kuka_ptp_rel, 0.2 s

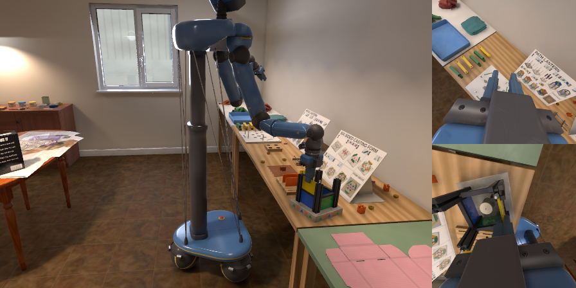R joints 64 24 73 0 -98 11, 297 -669 967, 0 0 -100, -97 -24 0, 3. L joints 30 20 142 0 -112 0, 481 448 1315, 66 38 -65, 50 -87 0, 26. Torso joints 834. Base. Camera -366 -1728 1523, 20 93 -31, 98 -21 1

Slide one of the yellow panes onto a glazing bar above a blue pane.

R: GRIP(26.0)
